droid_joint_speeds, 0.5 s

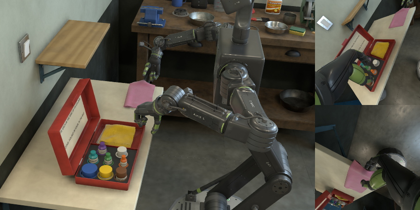R joints 23 71 -40 77 -58 65 -96, 439 -370 859, 24 95 -17, 2 -18 -98, 40, tips 15 19 124, 23 74 125, 6 75 125, -10 40 66, -21 39 59. L joints 86 105 -78 129 107 -55 -17, 338 337 1054, 8 -5 -100, -78 62 -9, 40, tips 15 -19 124, 23 -74 125, 6 -75 125, -10 -40 66, -21 -39 60. Torso joints 439. Base. Camera 210 1626 1965, 6 -84 -53, -99 -10 5

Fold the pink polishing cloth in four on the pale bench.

[0.01, 0.02, -0.02, 0.05, -0.07, -0.05, 0.05, 0.54, 0.000, -0.004, 0.000, 0.000, 0.005, 0.000, 0.000, 0.006, 0.000, 0.000, 0.000, 0.000, 0.000, 0.000, 0.000, 0.00, 0.00, 0.00, 0.00, 0.00, 0.00, 0.00, 0.58, 0.000, 0.000, 0.000, 0.000, 0.000, 0.000, 0.000, 0.000, 0.000, 0.000, 0.000, 0.000, 0.000, 0.000, 0.000, 0.000, 0.000, 0.000, 0.000]
